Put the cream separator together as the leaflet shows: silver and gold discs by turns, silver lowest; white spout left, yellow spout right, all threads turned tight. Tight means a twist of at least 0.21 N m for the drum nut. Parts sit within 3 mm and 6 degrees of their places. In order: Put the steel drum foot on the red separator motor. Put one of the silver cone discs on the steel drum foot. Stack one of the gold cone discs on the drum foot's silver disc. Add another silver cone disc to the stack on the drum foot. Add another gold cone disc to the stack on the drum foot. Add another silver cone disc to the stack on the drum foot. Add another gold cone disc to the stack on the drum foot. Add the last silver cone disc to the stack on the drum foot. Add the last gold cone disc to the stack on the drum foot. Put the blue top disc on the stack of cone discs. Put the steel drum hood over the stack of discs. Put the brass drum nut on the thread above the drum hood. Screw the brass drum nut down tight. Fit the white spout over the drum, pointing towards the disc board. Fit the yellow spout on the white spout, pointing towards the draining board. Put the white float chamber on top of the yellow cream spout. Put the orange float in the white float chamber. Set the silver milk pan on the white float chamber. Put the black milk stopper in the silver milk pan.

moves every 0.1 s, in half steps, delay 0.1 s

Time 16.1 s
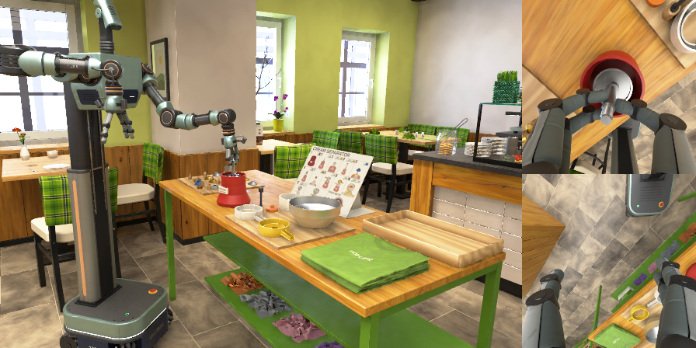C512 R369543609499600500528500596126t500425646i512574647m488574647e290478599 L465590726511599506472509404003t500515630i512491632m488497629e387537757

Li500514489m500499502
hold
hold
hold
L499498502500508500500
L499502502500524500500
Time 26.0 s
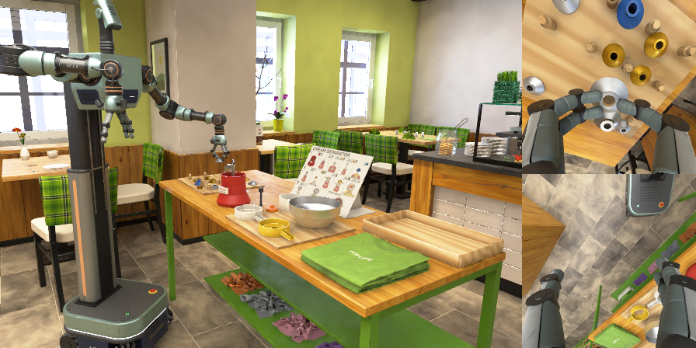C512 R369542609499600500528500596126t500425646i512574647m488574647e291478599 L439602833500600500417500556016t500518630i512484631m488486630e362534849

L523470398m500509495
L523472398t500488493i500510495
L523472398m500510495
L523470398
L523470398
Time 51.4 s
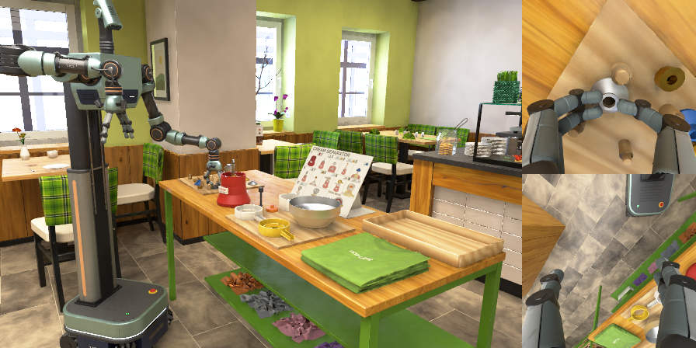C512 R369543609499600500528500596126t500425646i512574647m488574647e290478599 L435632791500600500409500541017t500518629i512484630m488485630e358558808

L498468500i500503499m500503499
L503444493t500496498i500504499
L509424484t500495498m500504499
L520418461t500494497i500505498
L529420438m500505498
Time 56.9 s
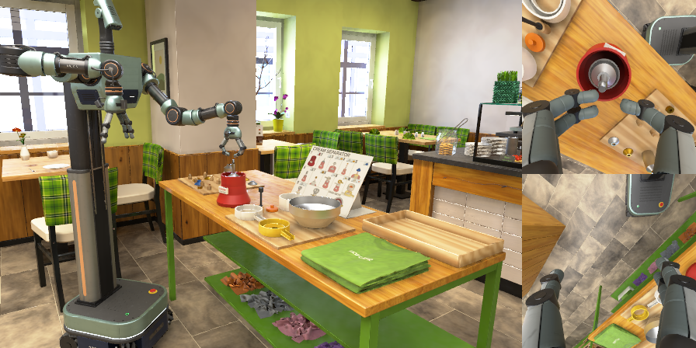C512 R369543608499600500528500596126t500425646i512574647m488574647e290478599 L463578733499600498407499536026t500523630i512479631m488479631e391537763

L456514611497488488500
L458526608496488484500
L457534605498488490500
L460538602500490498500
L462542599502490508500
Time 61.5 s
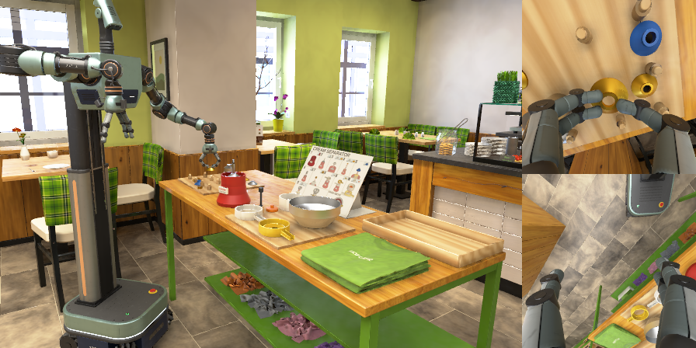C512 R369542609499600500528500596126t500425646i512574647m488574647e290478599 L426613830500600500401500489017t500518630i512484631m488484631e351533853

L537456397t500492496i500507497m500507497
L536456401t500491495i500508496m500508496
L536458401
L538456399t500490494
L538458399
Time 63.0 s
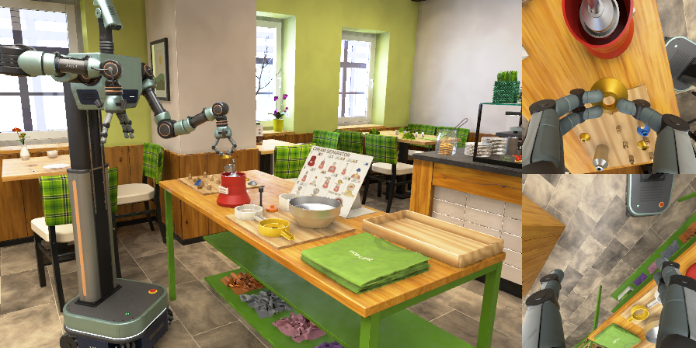C512 R369543609499600500528500596126t500425646i512574647m488574647e290478599 L455581752510600497401509489016t500518630i512485631m488485631e378551776

L542472398504500516500i500513493
L538480401503500514500
L531490415502500508500
L522496437t500485490i500512493m500512493
L514496462
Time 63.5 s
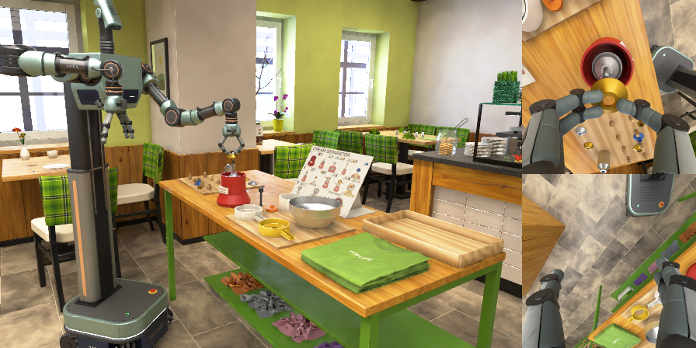C512 R369543609499600500528500596126t500425646i512574647m488574647e291478599 L465577728500600501401500489016t500518630i512485631m488485631e393533759

L505498485t500485491i500512494
hold
hold
hold
hold
hold
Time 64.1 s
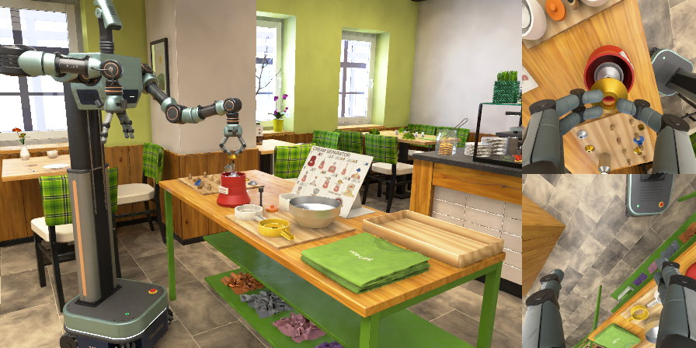C512 R369543609499600500528500596126t500425646i512574647m488574647e290478599 L466577726500600500401500489016t500518630i512485631m488485631e393531758

hold
L497498505
hold
Lt500486491i500511494m500511494
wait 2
L499502502496500501500
L499510504492500502500
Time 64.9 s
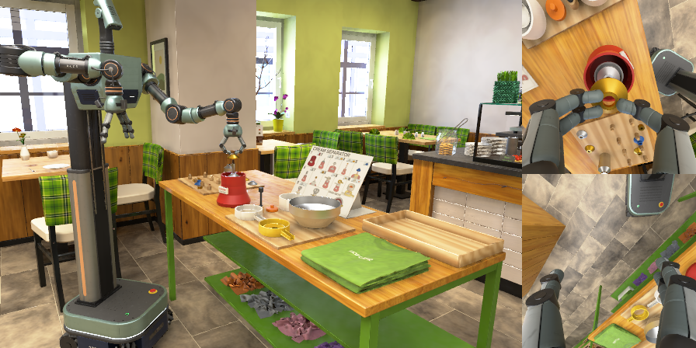C512 R369543609499600500528500596126t500425646i512574647m488574647e290478599 L466577726500600500401500489016t500518630i512485631m488485631e393532758

L497522507491500504500
L497530505491500504500
L499538502
L499544502
L499548502
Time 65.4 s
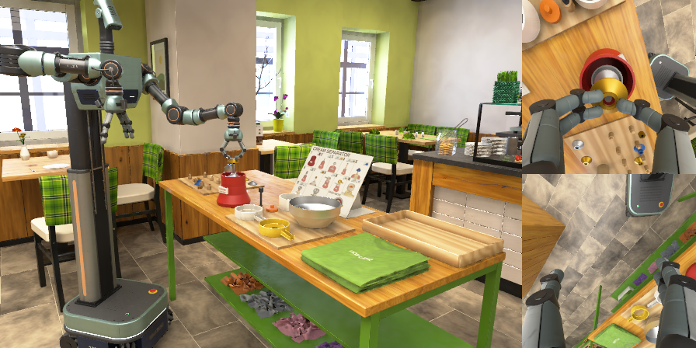C512 R369542609499600500528500596126t500425646i512574647m488574647e290478599 L466586726497600494401497489016t500518630i512485631m488485631e394533761

L497552503
L499548504
L499544504
L499530504
L497518503
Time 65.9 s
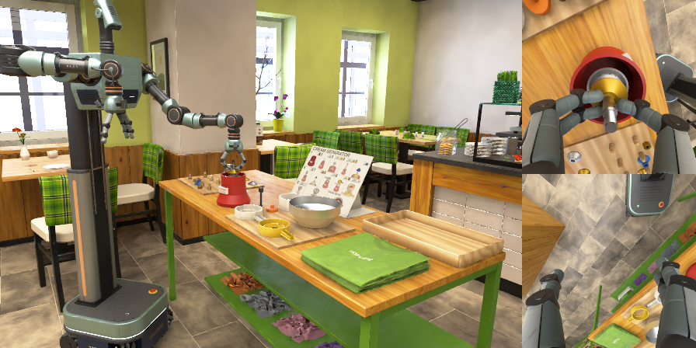C512 R369543609499600500528500596126t500425646i512574647m488574647e290478599 L466598726497600494401497489016t500518630i512485631m488485631e394533762

hold
hold
hold
Lt500492495i500506497m500506497
L499496502t500501500i500501500m500501500
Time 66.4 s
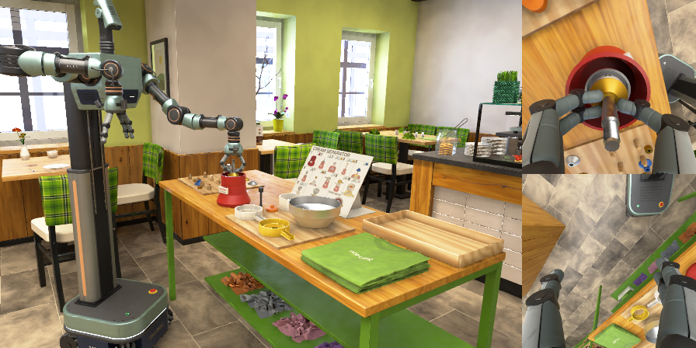C512 R369543609499600500528500596126t500425646i512574647m488574647e290478599 L466600726498600494401497489016t500518630i512485631m488485631e394533762

L499492502t500502500i500498500m500498500
L499488502t500503500i500497500m500497500
L497480503t500504500i500495500m500495500
L497470503i500495500m500495500
L497448503
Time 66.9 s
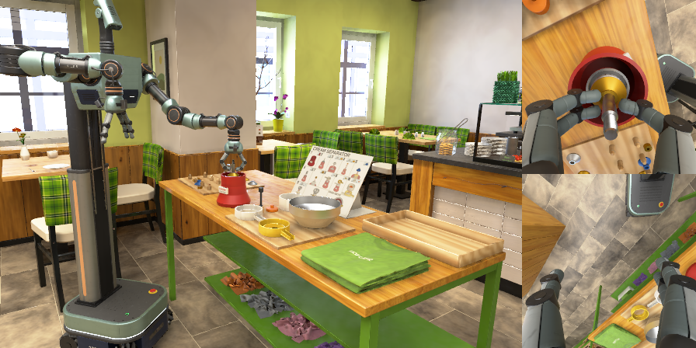C512 R369543609499600500528500596126t500425646i512574647m488574647e290478599 L465595726498600494401497489026t500522630i512480631m488480631e394534762

L499426502t500500499i500498499
L499404504
L497400513
L494422545501500496500
L492452578500500492500
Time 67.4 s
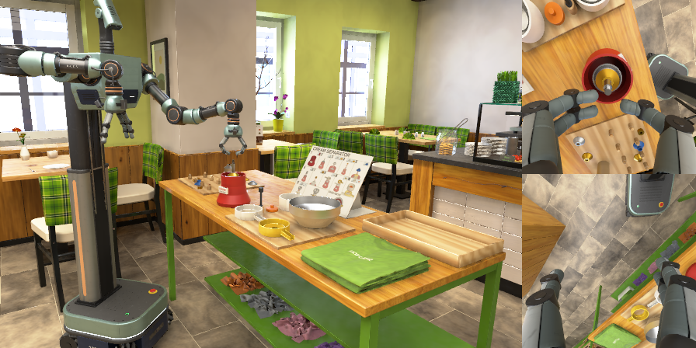C512 R369543608499600500528500596126t500425646i512574647m488574647e290478599 L465574729500600494401499489027t500522629i512479631m488479631e393534762

L489486601499498488500
L489508609497498486500
L488528608501500494500
L491536601505502503500
L492542598507500511500
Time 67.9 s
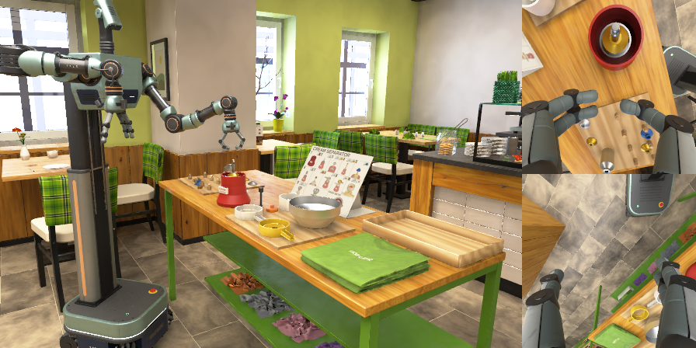C512 R369542609500600500528500596126t500425646i512574647m488574647e290478599 L463578758505600495401505489027t500522629i512479630m488479631e387546780

L492546596508500515500
L492546596507500511500
L491548601
L491544601502500500500
L490544597
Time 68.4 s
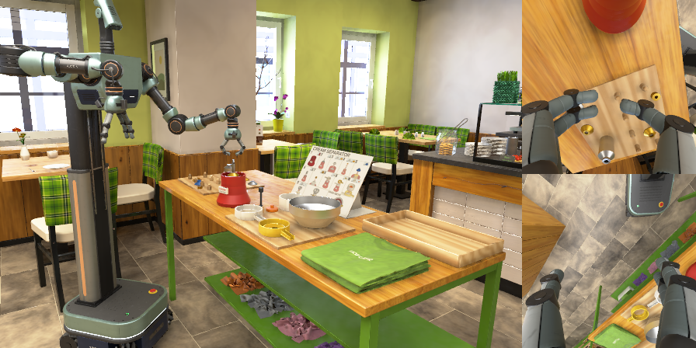C512 R369543609499600500528500596126t500425646i512574647m488574647e290478599 L461591784499600499401499489027t500522629i512479630m488479631e385548799

L490542591502500500500
L491536576502500500500
L495526557
L496514534
L496506517
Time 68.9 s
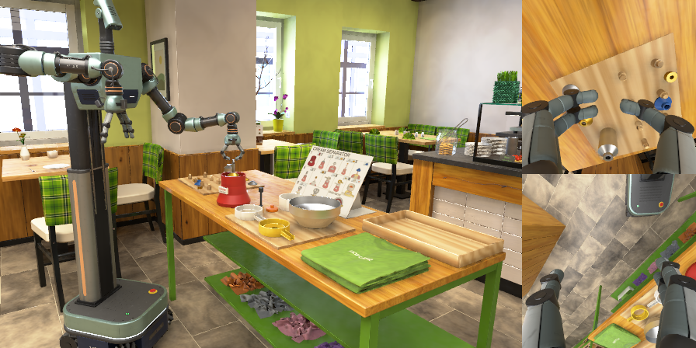C512 R369542609499600500528500596126t500425646i512574647m488574647e290478599 L459598799499600500401499489027t500522629i512479630m488479631e382547812

hold
hold
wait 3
L500498500
hold
hold
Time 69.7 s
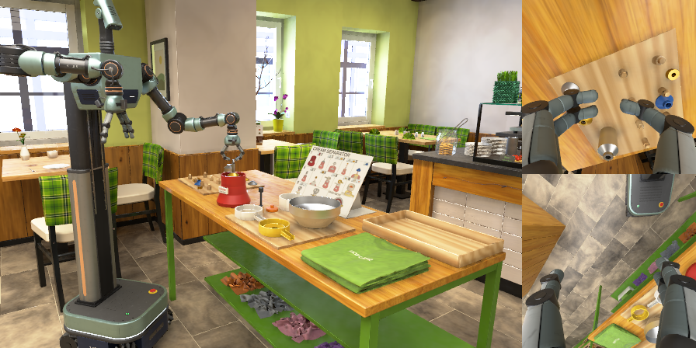C512 R369542609499600500528500596126t500425646i512574647m488574647e290478599 L460598799500600500401500489027t500522629i512479630m488479631e382547813

hold
B500504496
B499515485
B498531470
B497545457
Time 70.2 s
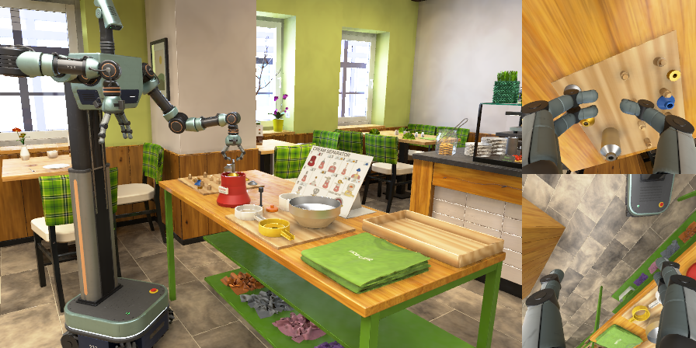C512 R365543610499600501532499595126t500425646i512574647m488574647e286478606 L463598796500600500400500493027t500522629i512479630m488479631e386547815

B497554448
L500502510 B497559443
B498558444
B498549453
B498536464
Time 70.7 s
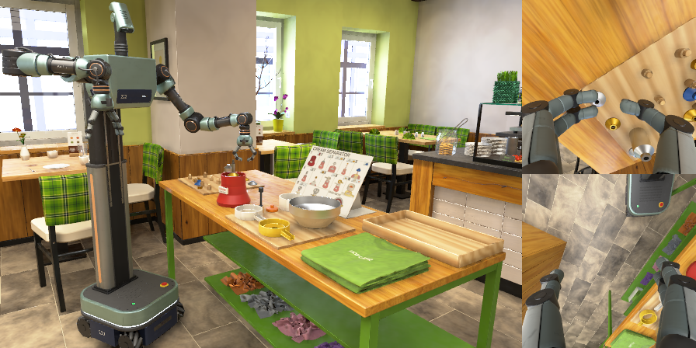C512 R348542632500600500550501587126t500425646i512574647m488574647e269478639 L480599796499600499401499512027t500522629i512479630m488479631e407547826

B499522477
L492494494501500498500
hold
hold
hold
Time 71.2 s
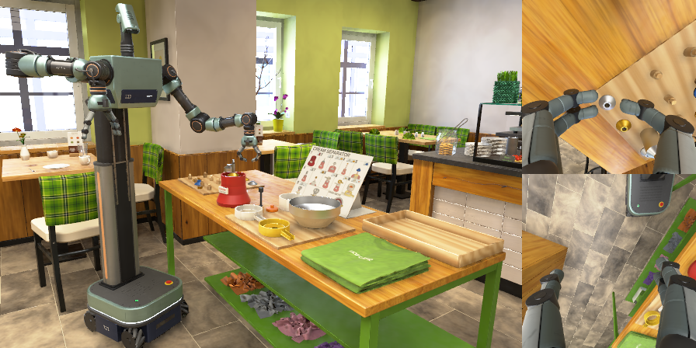C512 R344543633500600501553500585126t500425646i512574647m488574647e266478646 L482598792500600500401500516027t500522629i512479630m488479631e411548827

hold
hold
hold
hold
hold
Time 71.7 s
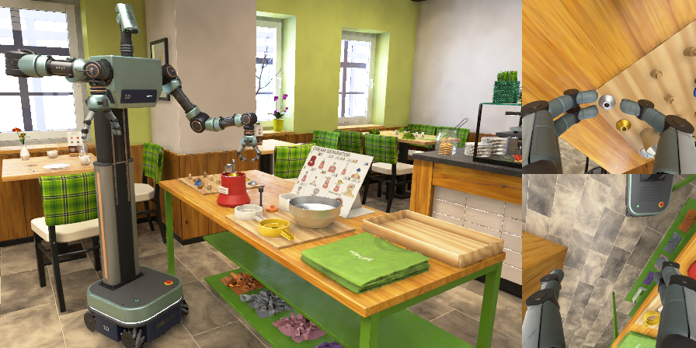C512 R345542635499600500553500585126t500425646i512574647m488574647e266478646 L483599793500600500401500516027t500522629i512479630m488479631e411548827

L497486505
L500478516
L507492546
L510518570
L511556573
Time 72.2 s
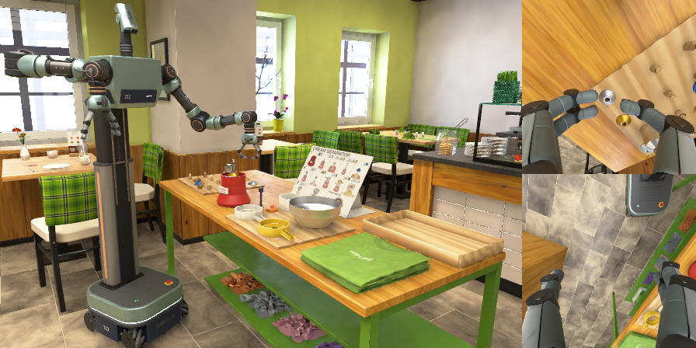C512 R345543634500600500553500585126t500425646i512574647m488574647e266478646 L484598801500600500401500516027t500522629i512479630m488479631e412546834

L509586566
L507600558
L508598552
L506598542
L502590526
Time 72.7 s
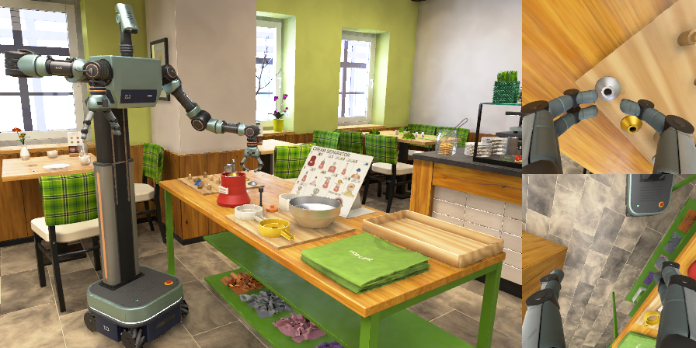C512 R345542634500600500553500585126t500425646i512574647m488574647e266478646 L486623815499600500401499516027t500522629i512479630m488479631e412545835

L501566512
L499540504
L498516500
L498506500
hold
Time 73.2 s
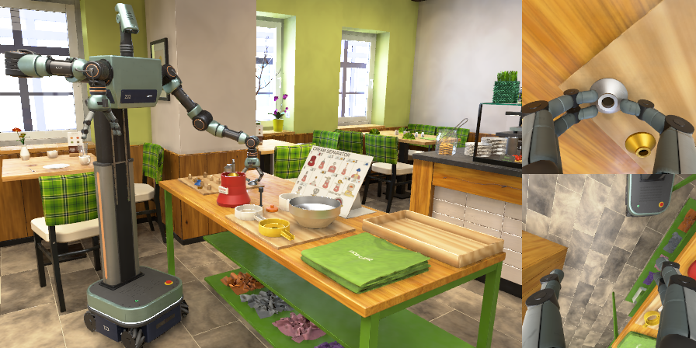C512 R345542634499600500553500585126t500425646i512574647m488574647e266478646 L487633817500600500401500516027t500522629i512479630m488479631e414545831

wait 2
L499498502500498500500t500494500i500505500m500506499
hold
L500498502i500505500
L500500500500502500500t500501500i500501500m500500499
L498500500t500499499i500502499m500501499
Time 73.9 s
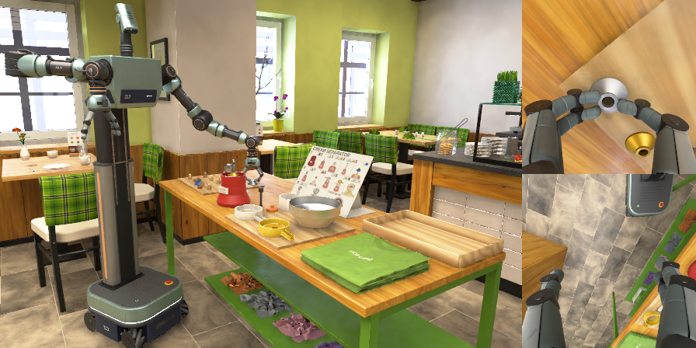C512 R345542634500600500553500585126t500425646i512574647m488574647e266478646 L487633817500600500401500515018t500518629i512482631m488484630e414545830

Lt500498499i500503499m500502500
L499496502i500502499m500502500
L499490502m500502500
L498480500t500497499i500502499m500503499
L496470493i500503500
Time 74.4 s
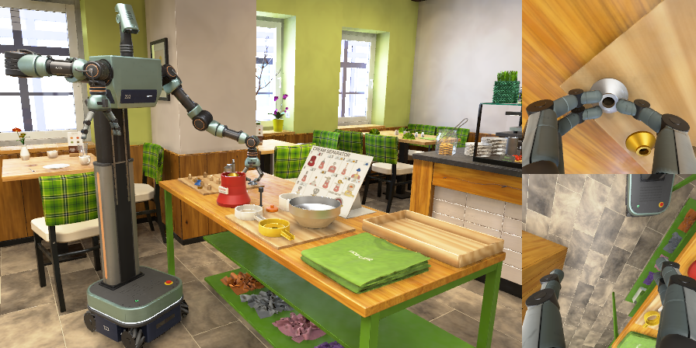C512 R345542634499600500553500585126t500425646i512574647m488574647e266478646 L487632817500600500401500516016t500518629i512484630m488484630e413545832

L491454471t500496498i500503499m500504498
L485440446t500495498i500504499
L480434424t500494497m500505498
L477432411i500505498
L477434409t500493497m500506498
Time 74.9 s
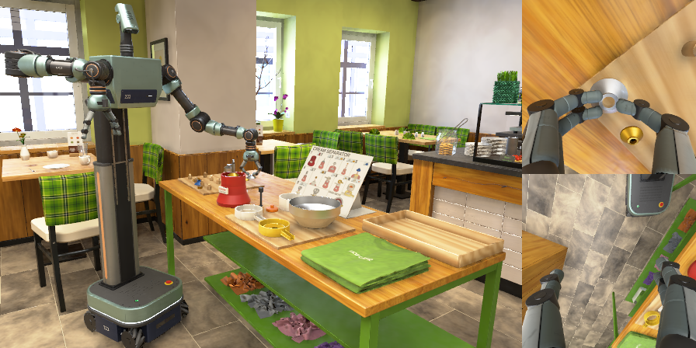C512 R345542634499600500553500585126t500425646i512574647m488574647e266478646 L484618804501600500401500516016t500517629i512484631m488484630e409548830

L477436409t500493496i500506497m500506497
L479434408t500492496m500507497
L479434408i500507497m500507496
L477436411
L476434407t500491495m500508496
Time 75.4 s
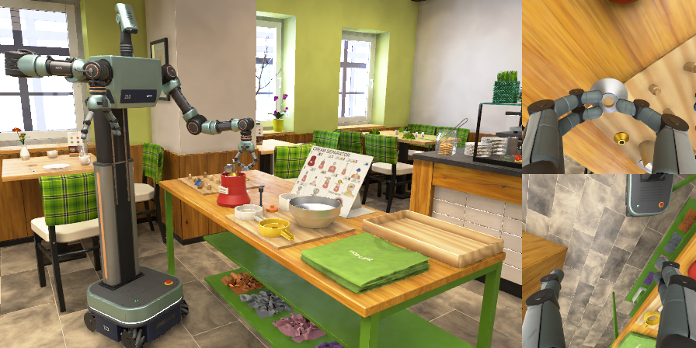C512 R345542634499600500553500585126t500425646i512574647m488574647e266478646 L478601779501600500401500516016t500517630i512484630m488485630e407550815

L476434407
L476432407t500490494i500508497m500509496
L477436411498500499500
L477438409495500495500t500489493i500509496m500510495
L474448405
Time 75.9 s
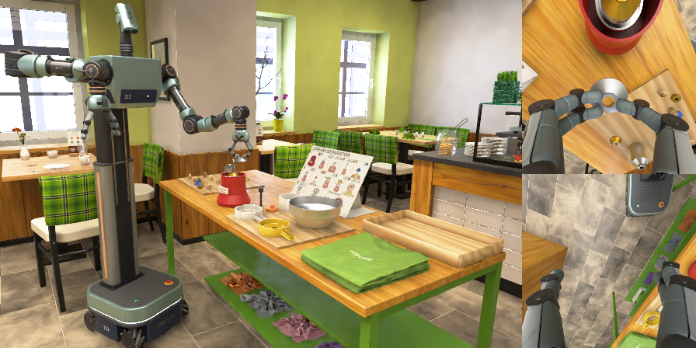C512 R345543634499600500553500585126t500425646i512574647m488574647e266478646 L472583752502600499401502516016t500517630i512484631m488485631e406547794

L475458401t500488492m500510494
L475474403503500503500
L479486410503500505500t500487492i500510495m500511494
L485496436
L489498462t500486491i500511494m500512493
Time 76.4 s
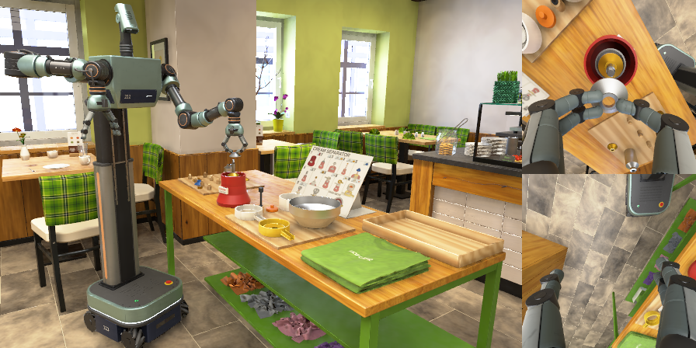C512 R345543634500600500553500585126t500425646i512574647m488574647e266478646 L466577730500600500401500516016t500517630i512484631m488485631e404538776

L494498485
hold
Lt500485490i500512494m500513492
hold
hold
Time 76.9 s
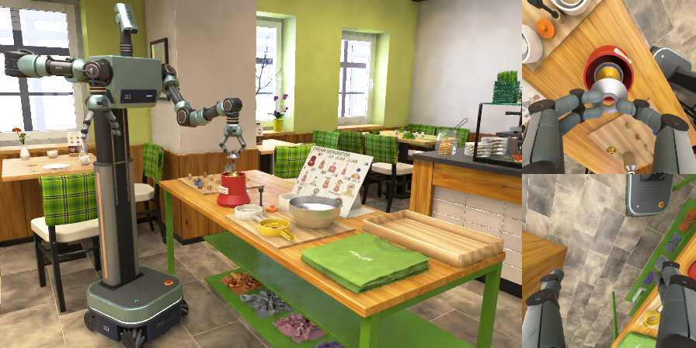C512 R345542634500600500553500585126t500425646i512574647m488574647e266478646 L465577726500600500401500516016t500517630i512484631m488485631e404537774

hold
hold
L499498506
hold
hold
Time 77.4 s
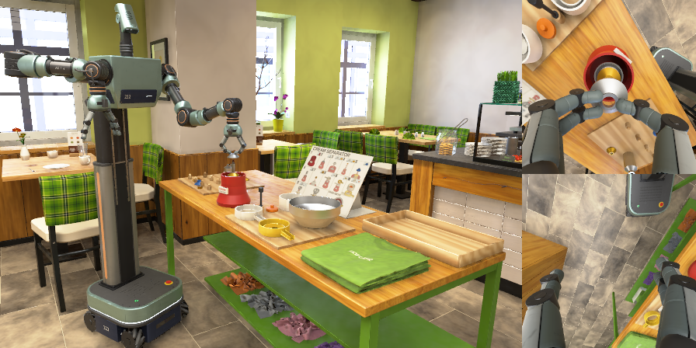C512 R345543634500600500553500585126t500425646i512574647m488574647e266478646 L466577726500600500401500516016t500517630i512484631m488485630e404537774

hold
L499512504499500504500
L499526504499500506500
L499538504499500506500
L501544504
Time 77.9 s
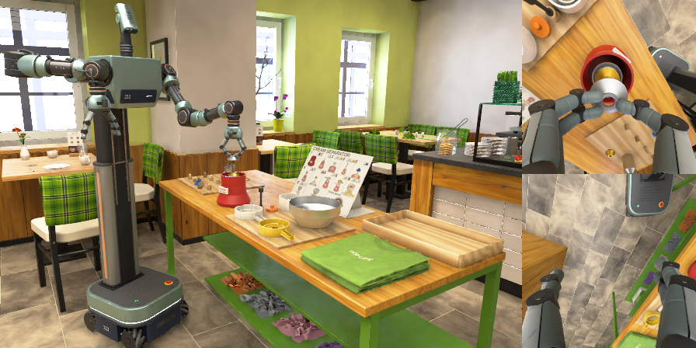C512 R345543634500600500553500585126t500425646i512574647m488574647e266478646 L465583726496600500401496516016t500517630i512484631m488485630e405537775

L499550504
L497552503
L497552503i500511494
L499548504
L501536504
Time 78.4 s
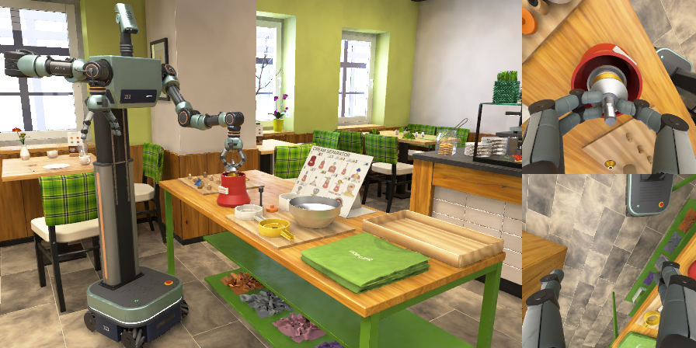C512 R345543634500600500553500585126t500425646i512574647m488574647e266478646 L465596726496600500401496516016t500517630i512484631m488485630e405538777

L501522504
hold
hold
hold
L499502504
hold
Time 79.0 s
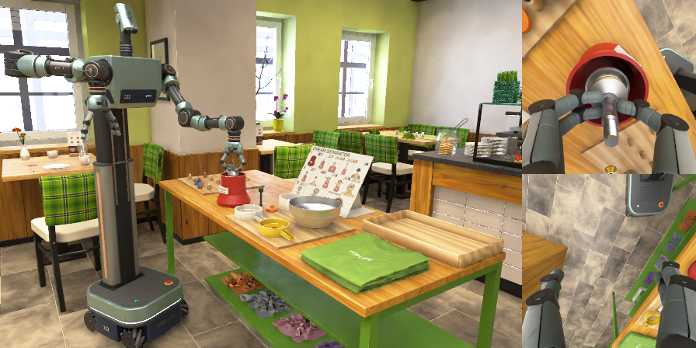C512 R345543634500600500553500585126t500425646i512574647m488574647e266478646 L465599726496600499401497516016t500517630i512484631m488485630e406538777

hold
Lt500492496i500506498m500507497
L499500504t500500499i500501500m500501500
L499496504t500502500i500499500m500499500
L499492504t500503500i500497500m500497500
L499482504t500504500i500495500m500495500
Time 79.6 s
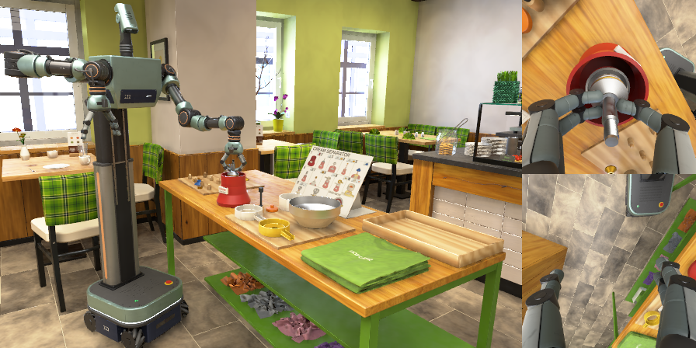C512 R345543634500600500553500585126t500425646i512574647m488574647e266478646 L466598726496600499401496516017t500519630i512484631m488485630e405538777

L497466505t500504500m500495500
L497442503i500497500
L499424506t500501500
L502418528500500498500
L503430559497500495500
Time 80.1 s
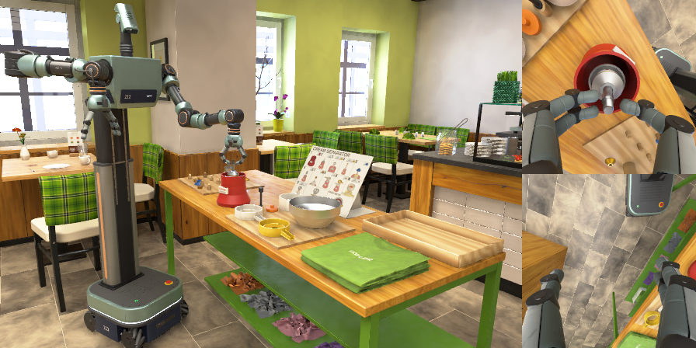C512 R345543634500600500553500585126t500425646i512574647m488574647e266478646 L466585727497600499401497516026t500523630i512479631m488479630e405538777

L502464590493500489500
L505496608491500486500
L504520614493500489500
L507530611
L508538603502500501500
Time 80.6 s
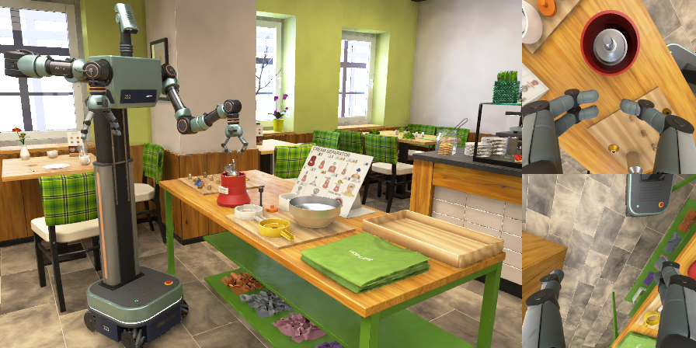C512 R345542634500600500553500585126t500425646i512574647m488574647e266478646 L467581751506600493401507516026t500523630i512479631m488479630e400551798

L509542601506500507500
L509544601509500510500
L509544601509500512500
L507544601506500509500
L506544603
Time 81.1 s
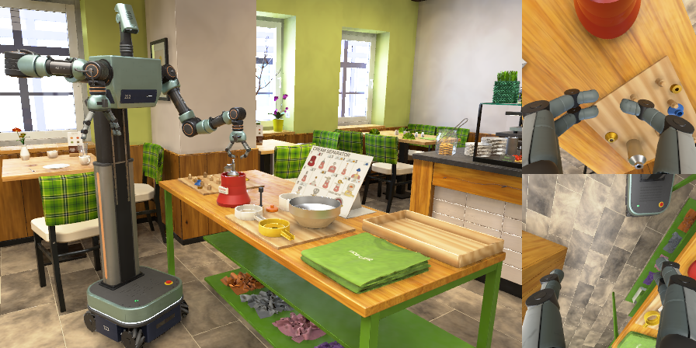C512 R345543634500600500553500585126t500425646i512574647m488574647e266478646 L469593777499600499401499516026t500523630i512479631m488479630e403553820

L504544606
L506544605
L507544601
L507544601500500498500
L507544599
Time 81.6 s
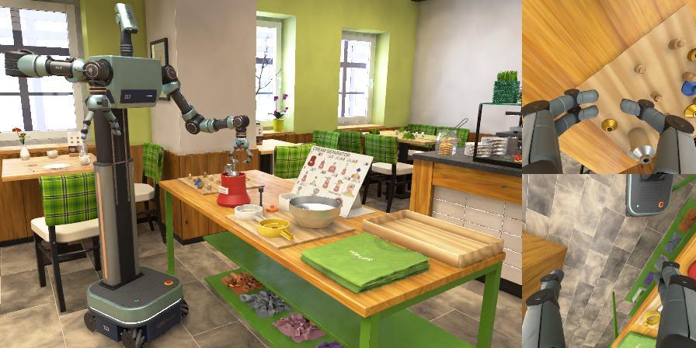C512 R345542634500600500553500585126t500425646i512574647m488574647e266478646 L471606806499600500401499516026t500523630i512479631m488479630e402549844

L505544601
L505544601
L505542601
L507544599501500498500
L506548597
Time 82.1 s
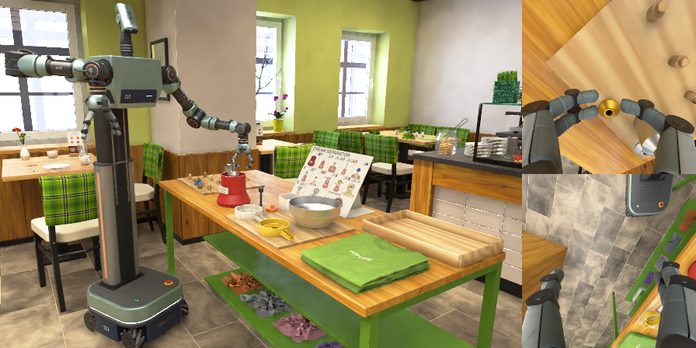C512 R345542634500600500553500585126t500425646i512574647m488574647e266478646 L473617830499600500401499516026t500523630i512479631m488479630e401542859

L503558573
L500566545
L499558521
L499536506
L500514500
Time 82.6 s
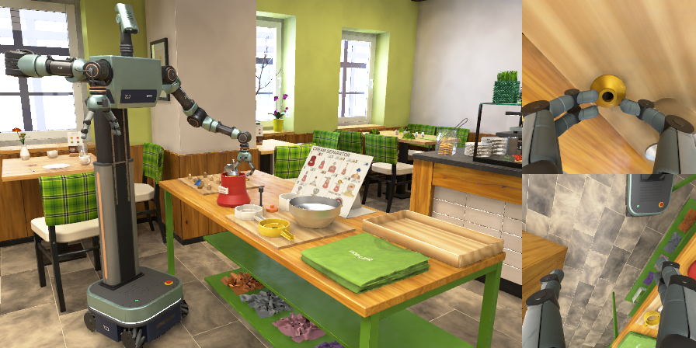C512 R345542634499600500553500585126t500425646i512574647m488574647e266478646 L474632844499600500401499516026t500523630i512479631m488479630e402543856

L498504500500500498500
hold
hold
L500498500
hold
